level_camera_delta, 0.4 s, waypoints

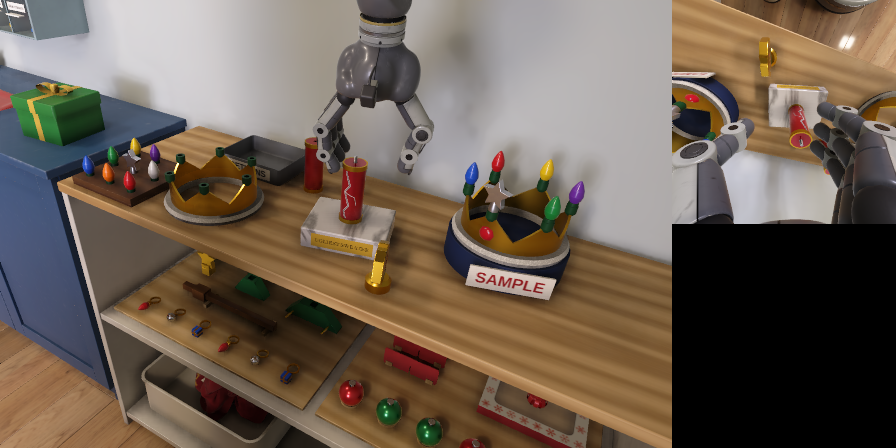R 73 295 679, 4 99 14, -97 0 25, 81, tips 0 -53 176, 30 52 178, 0 52 178, -30 51 178. Camera 1287, 3 53 85, 100 -6 0

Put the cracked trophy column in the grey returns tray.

R482489557515500496501t500499500i500500501m500500501r500500500
